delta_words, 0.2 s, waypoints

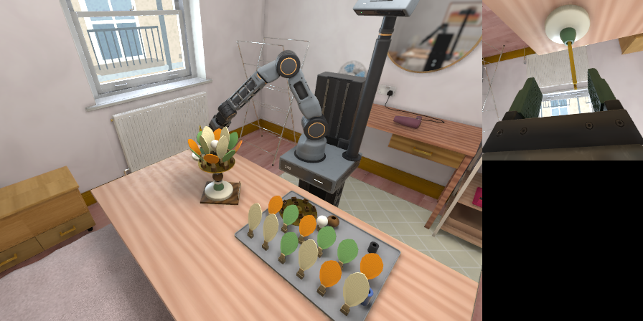R -145 558 1166, -39 78 48, -77 1 -64, 69. Base. Camera 1573, -1 54 84, 100 1 0

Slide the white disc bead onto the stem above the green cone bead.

R right 37 up 24 near 30 ccw 3 tipright 2 B500500500
